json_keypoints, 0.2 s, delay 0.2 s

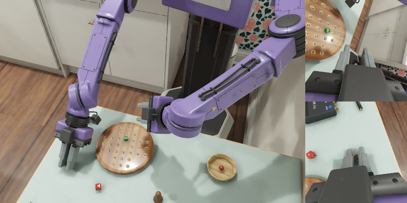R 806 -121 21, 70 7 -71, 11 -99 0, 15. L 598 21 119, -25 -70 -67, -73 -31 61, 30. Camera 1007 275 778, -55 -30 -78, -48 88 0
{"right": {"points": [721.4, -130.1, 105.7, 803.8, -103.9, 20.7, 807.5, -138.4, 20.7]}, "left": {"points": [628.5, 104.6, 198.7, 580.1, 12.7, 133.7, 616.4, 28.4, 103.5]}}

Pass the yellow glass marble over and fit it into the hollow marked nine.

{"right": {"points": [713.7, -135.7, 140.1, 789.1, -99.3, 52.8, 790.3, -129.6, 46.7]}}
